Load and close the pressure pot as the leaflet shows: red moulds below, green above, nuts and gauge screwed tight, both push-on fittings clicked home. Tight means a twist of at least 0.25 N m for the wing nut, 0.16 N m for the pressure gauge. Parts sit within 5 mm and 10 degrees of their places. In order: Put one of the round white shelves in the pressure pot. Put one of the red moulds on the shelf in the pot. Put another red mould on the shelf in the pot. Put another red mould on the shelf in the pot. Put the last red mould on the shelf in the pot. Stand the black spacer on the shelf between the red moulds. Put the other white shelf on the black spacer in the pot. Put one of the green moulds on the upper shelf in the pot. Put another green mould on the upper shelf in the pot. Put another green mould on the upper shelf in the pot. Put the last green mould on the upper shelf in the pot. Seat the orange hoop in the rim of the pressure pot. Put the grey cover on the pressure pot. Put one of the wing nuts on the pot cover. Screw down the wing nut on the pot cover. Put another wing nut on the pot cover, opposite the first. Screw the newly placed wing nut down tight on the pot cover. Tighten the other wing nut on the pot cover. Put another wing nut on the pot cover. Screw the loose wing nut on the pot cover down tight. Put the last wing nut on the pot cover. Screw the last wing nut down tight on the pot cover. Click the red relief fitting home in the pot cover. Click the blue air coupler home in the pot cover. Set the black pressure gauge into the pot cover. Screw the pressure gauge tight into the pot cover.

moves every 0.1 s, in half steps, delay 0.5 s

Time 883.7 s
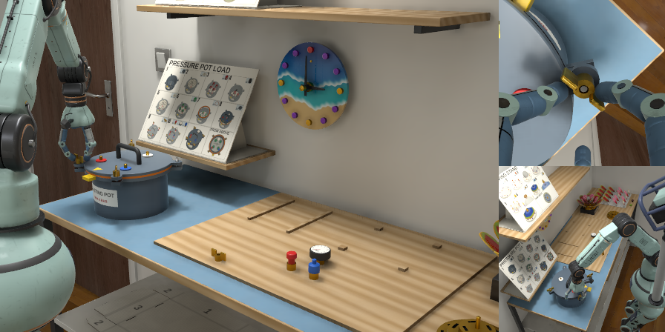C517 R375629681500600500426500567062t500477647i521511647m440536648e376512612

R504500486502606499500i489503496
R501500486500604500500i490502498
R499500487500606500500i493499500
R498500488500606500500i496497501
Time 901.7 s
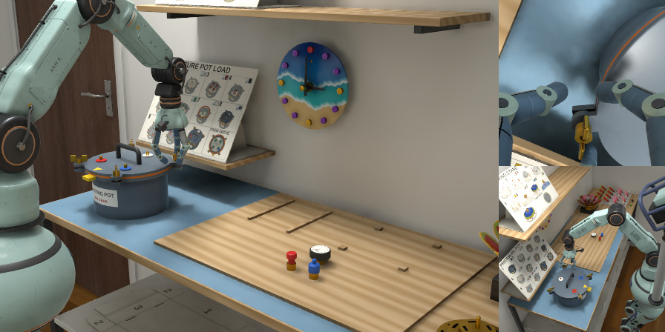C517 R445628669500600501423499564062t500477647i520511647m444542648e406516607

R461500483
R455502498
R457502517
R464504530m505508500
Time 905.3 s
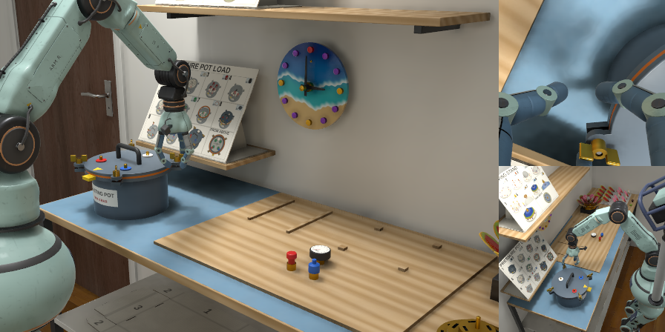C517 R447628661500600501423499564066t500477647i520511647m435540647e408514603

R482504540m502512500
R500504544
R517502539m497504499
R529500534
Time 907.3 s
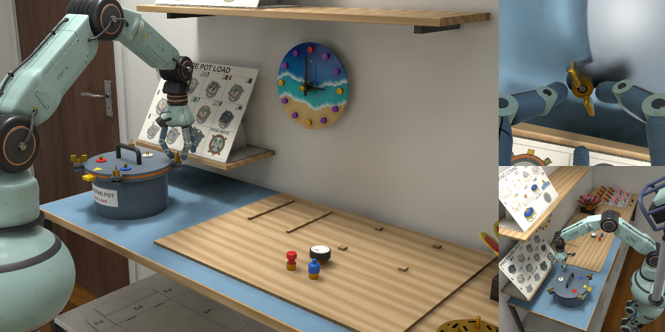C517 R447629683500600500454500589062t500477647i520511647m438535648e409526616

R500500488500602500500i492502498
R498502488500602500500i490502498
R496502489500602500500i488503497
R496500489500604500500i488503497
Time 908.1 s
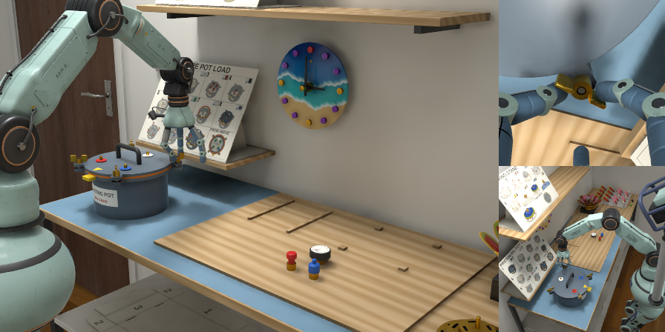C517 R448629679500600500587500550062t500477647i520511647m438535648e409524613

R486500496500604500500
R488500500500596500500i490503497
R495500503500560500500t500498501i484504495
Rt500496502i476506493
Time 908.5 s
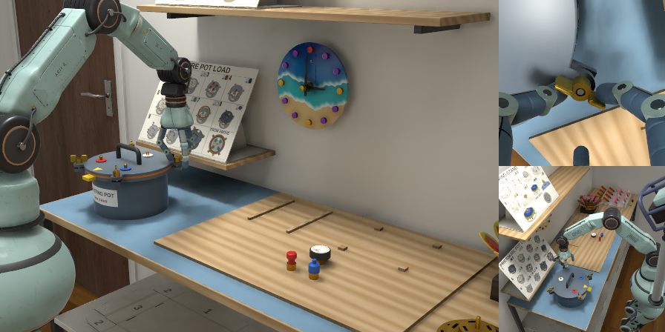C517 R446629677500600500597500477062t500477646i520512647m438535648e409522612

R504502502t500493503i471505491
R504502502501504502500
hold
hold
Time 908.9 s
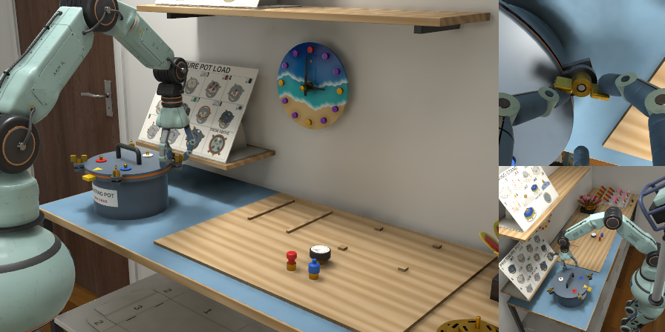C517 R443629677500600500560500420065t500479646i528509648m438535648e407521612

R504502500498480501500t500494500i496502499m502500498
R509502500497458499500m507497498
R508502498497448499500m508496499
R506496499500450500500m509495500
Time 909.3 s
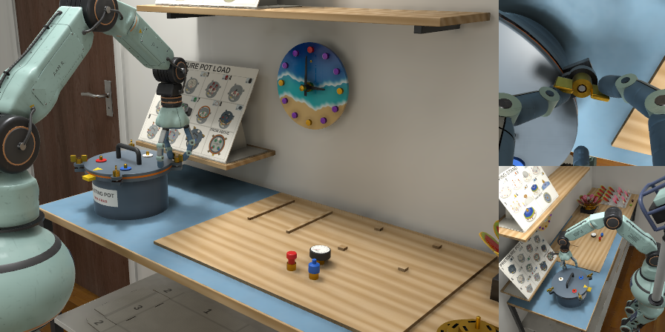C517 R444629677500600500557501418064t500479647i526510647m438535648e407521612

R503478501500468500500m511494500
R504462495m510494500
R522464467500504500500m510494500
R546480435500510500500m510494500
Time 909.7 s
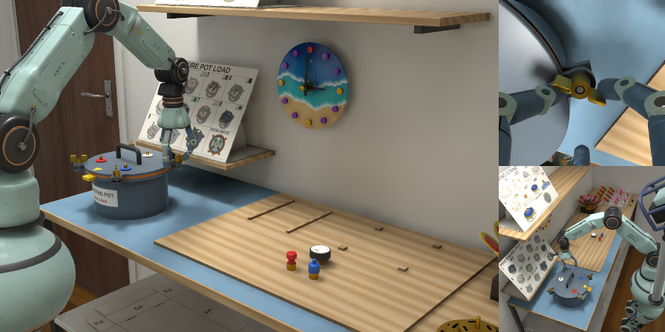C517 R445629677500600500573500432062t500475647i523511647m443533647e408521612

R561498417500512500500m510494500
R565512412500512500500m510494500
R565520412498514501500m511494500
R564520413498516501500m511494500
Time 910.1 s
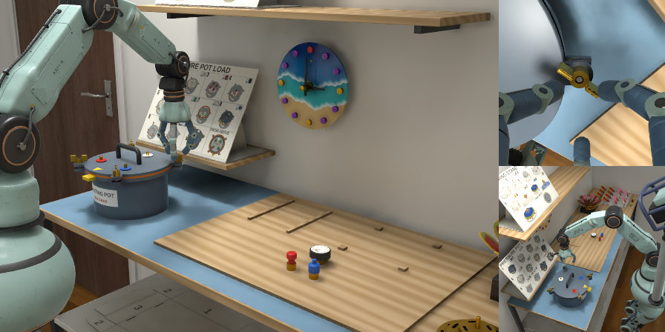C517 R446624676500600500585500447054t500473647i522512647m454526647e407520610

R564522413500516500500t500501500m502499500
R564524411499518498500t500514495i484491492m515491494
R565524412499518498500t500499500i501501500m504497500
R564524413499516498500t500497501
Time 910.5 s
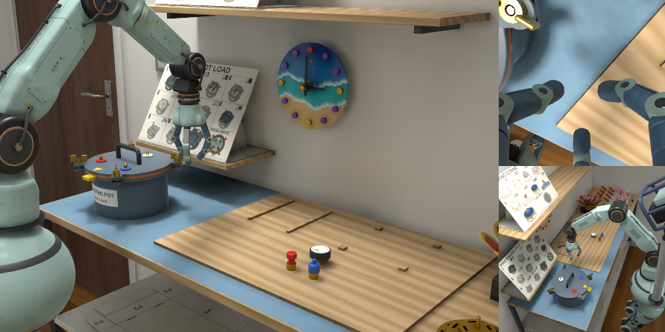C517 R459624658500600500580500440045t500473647i522512647m466520647e411515601

R564524413500518500500
R564524411498518501500m499501501
R565524412497518499500t500499500
R565522412499518498500
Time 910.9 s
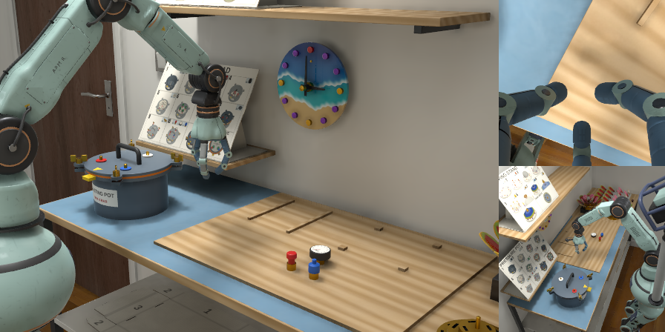C517 R473629639500600500571501430027t500480645i515509644m477513645e418514594

R564522413499518498500
R564524413499516498500
R564524413500516500500
R565524412500516500500
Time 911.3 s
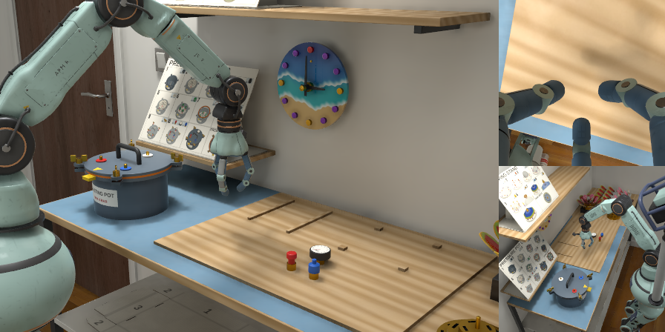C517 R487634619499600500562501421037t500474647i522513646m476513647e427517587

R564526413499514498500
R562528414499514498500
R559528421499514498500
R552530429499510498500
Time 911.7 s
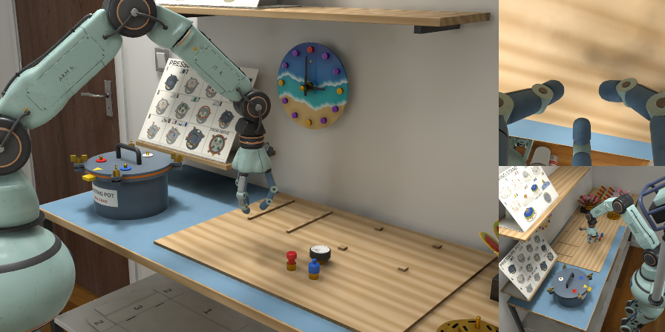C517 R501639600499600500551500414038t500473647i523513646m477513647e436521579

R536528450499506498500
R519522473500504500500
R508512491
hold
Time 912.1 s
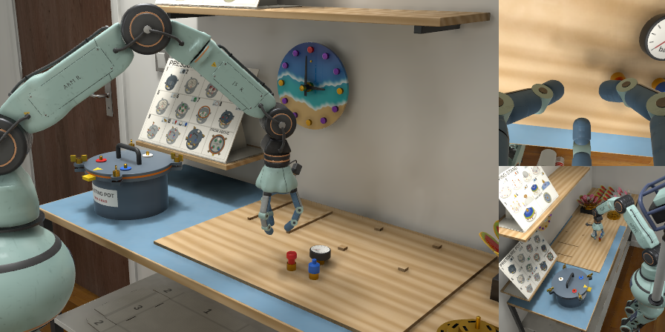C517 R515645581499600500541501409038t500473647i523513646m477513647e445529570

R500500500499500498500
hold
hold
R499512503
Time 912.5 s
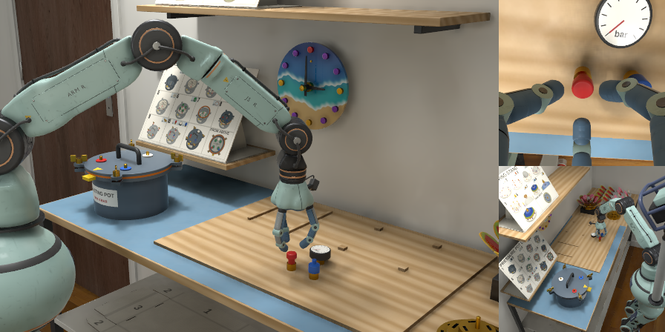C517 R522650572499600501536501407038t500473647i523513646m477514647e451537565

R498528504
R499538503
R499540503
R501532502
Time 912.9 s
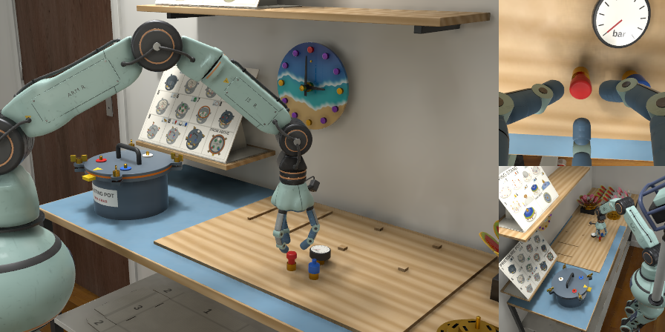C517 R522651572500600500536500407038t500473647i523513646m477514647e451537565

R500522500
hold
hold
R500500500
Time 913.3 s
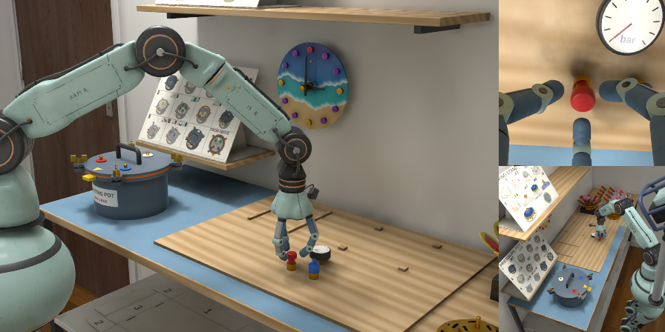C517 R522657573500600500536500407038t500473647i523513646m477514647e453540565

hold
Rt500505500i496498500m505497500
hold
Rt500505500i496498500
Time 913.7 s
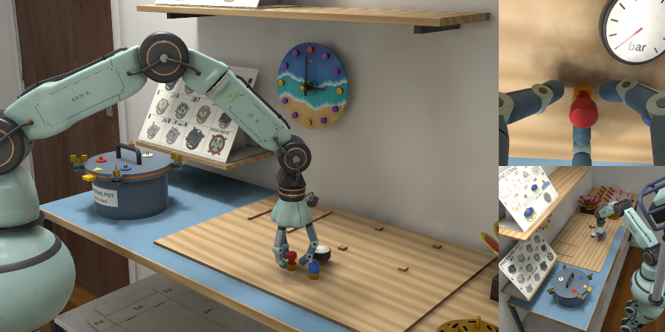C517 R522661573500600500536500407038t500473647i523513646m477514647e454543566

R500502500t500505500i496497500m505497500
Rt500505500i496497500m505497500
R500500500t500505500i496497500m505497500
Rt500505500i496498500m505497500
Rt500505500i495498500m505497500
Rt500505500i495498500m505497500
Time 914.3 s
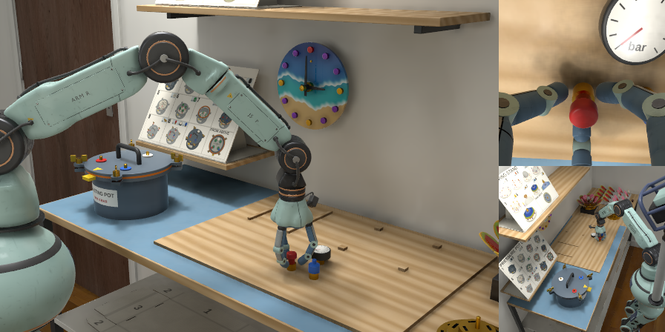C517 R522661573500600500536500407029t500478647i519511647m481511647e454543566

Rt500501499i498499499m502499499
Rt500506497i492496496m508495495
hold
Rt500507497i491495496m509495496
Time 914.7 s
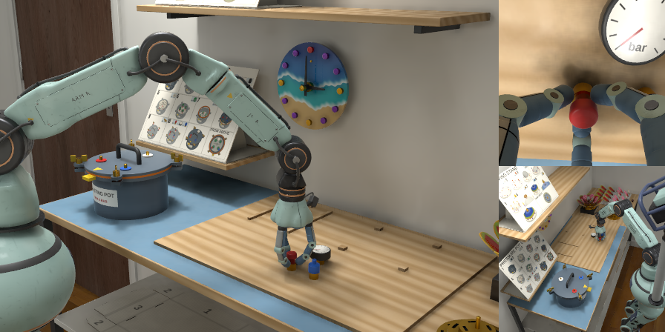C517 R522661573500600500536500407018t500484647i515508647m486508647e454543566

hold
Rt500507497i490494495m508496497
Rt500508497i489493494m509496496
R500504500t500509496i488492493m510495495
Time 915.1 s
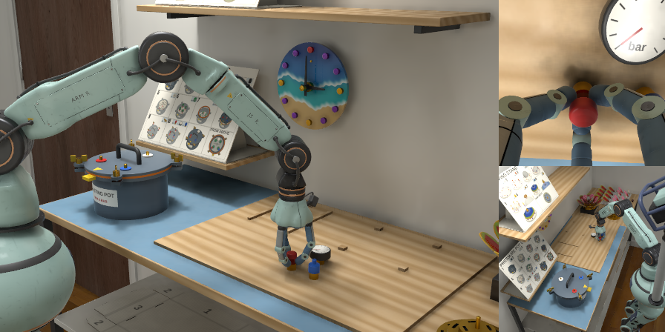C517 R522661573500600500536500407014t500486647i514508647m488507647e454543566

Rt500510495i487491492m511495494
Rt500511495i486491492m512494494
Rt500511494i485491491m513494492
Rt500512494i485491491m514493492
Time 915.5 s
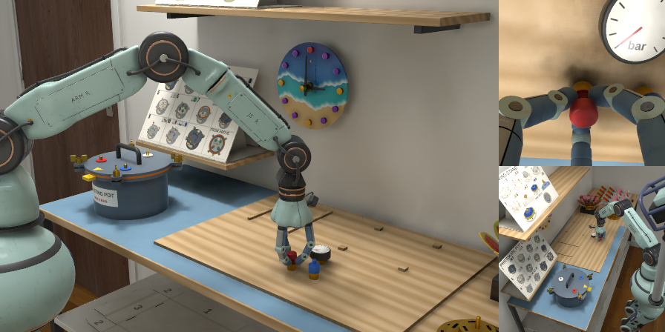C517 R522660573500600500536500407011t500487646i513508647m489505646e454543566

R501500502t500513493i484491490m515492491
R501482502i483490490m516491491
R496460505t500514493i482489489m517490490
R476438518t500515492i481489488m518490489
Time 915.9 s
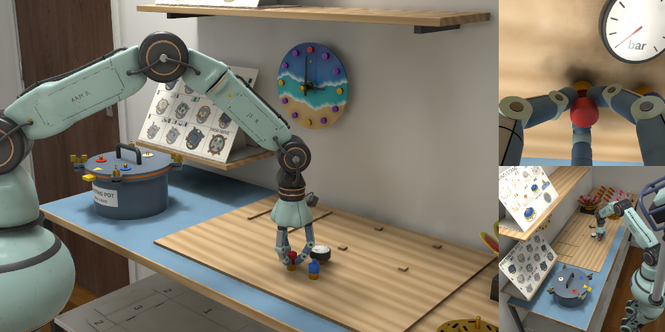C517 R521660573500600500536500407010t500488646i512506646m490506646e454543566

R454428537t500516491i479489486m519490487
R437432554t500517491i478488486m520489487
R426450560498500501500t500517490i477488485m521489486
R422464565t500518490i476487484m522488485
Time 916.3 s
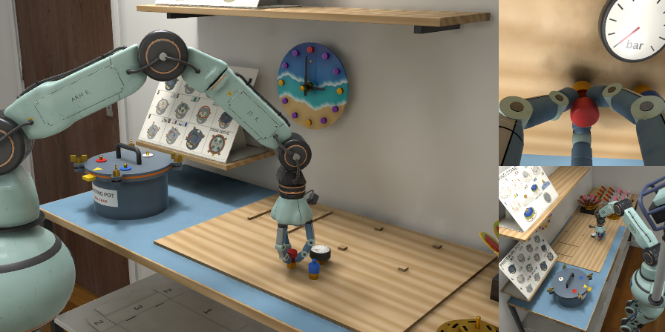C517 R522658573500600500536500407010t500488646i513506646m489506646e454542566

R418470570498500501500t500519489i475487483m523488484
R418474570i474486482m524487483
R417476568t500520488i473486481m525487482
R418480567t500521487i472485480m526486481
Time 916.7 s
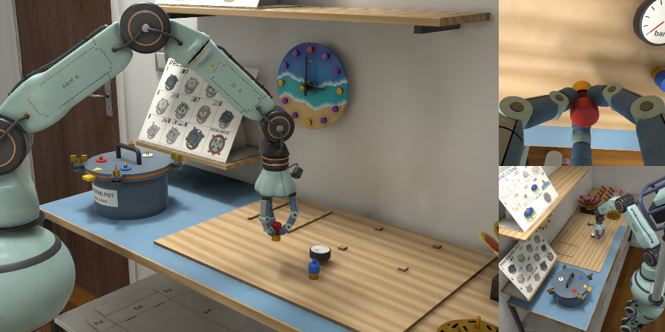C517 R511644582500600500536500407010t500488646i513506646m489506646e445528569

R417480568t500522487i472485479
R418480570498500501500t500522486i471484477m527485479
R416478571t500523486i470484477m528484479
R419480569t500523485i469484476m529484477
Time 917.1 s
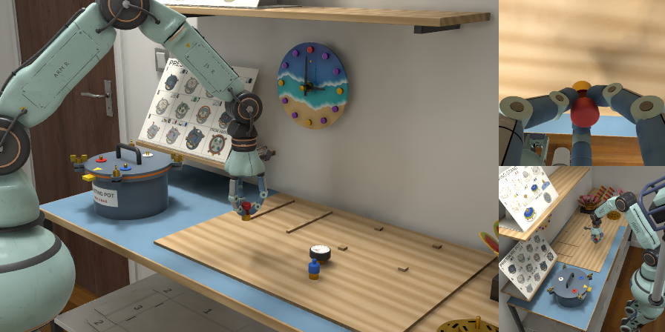C517 R493637596501600498536498407010t500488646i513506646m490506646e433517576

R419480569t500524485i468483475m530483476
R415480569t501524484i468483474m531483475
R417478568t501525483i467482472m531483474
R418478570498500501500t501526483i466482472m532482473
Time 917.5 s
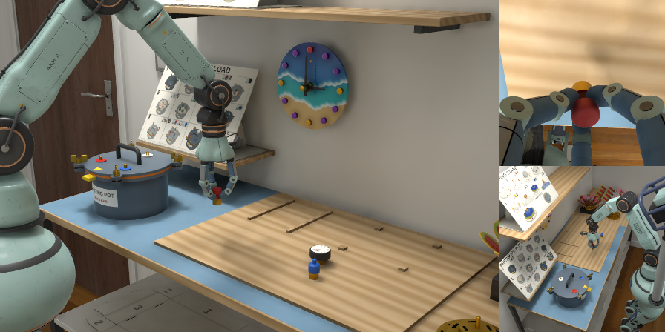C517 R475633612501600497536497407009t500489646i513506646m490506646e421510582

R418480570t501526482i465482470m533482472
R419480569i464481469m533481471
R418478570t501527481i464481468m534481470
R417480568t501528481i463481467m535480469
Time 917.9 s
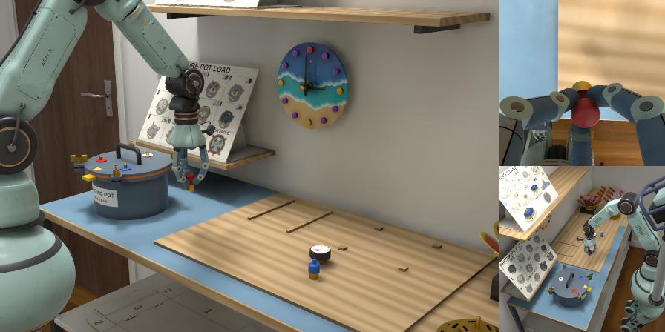C517 R457628626501600497536497407009t500489646i513506646m490506646e410506586

R417480568t501528480i462480465m536480467
R418480570498500501500
R418480570t501529479i461480463m537479465
R416480571t501530478i460479462m538479464
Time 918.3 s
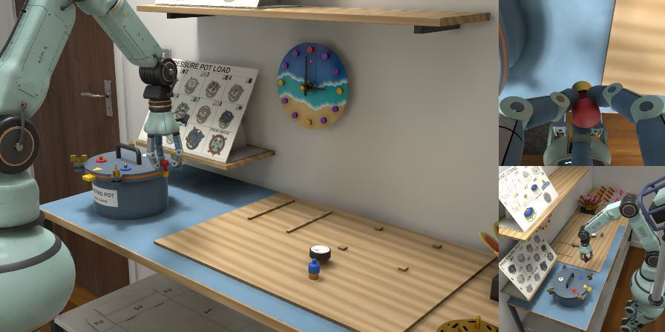C517 R439624642501600496536496407009t500489645i513506646m490506646e401503590

R418480570t501530478i460479461m538479463
R419484569t501531477i459479459m539478461
R418488570
R420498566t501532476i458478457m540477459
